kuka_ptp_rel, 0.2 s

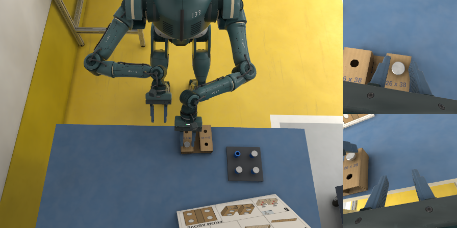R joints 74 35 -78 118 26 -88 -102, 541 -98 64, 82 0 -58, 0 -100 -1, 45. L joints 78 12 -68 76 39 -83 -124, 649 28 68, 65 -1 -76, -3 -100 -1, 36. Torso joints 298. Base. Camera 956 -18 1162, -37 -2 -93, -2 100 -2

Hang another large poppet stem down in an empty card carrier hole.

R: PTP_REL {A1 0.02, A2 -0.08, A3 -0.01, A4 -0.06, A5 0.01, A6 -0.03, A7 -0.01}
L: PTP_REL {A1 1.56, A2 1.01, A3 1.09, A4 0.00, A5 0.94, A6 -0.64, A7 -1.03}
L: GRIP(38.5)
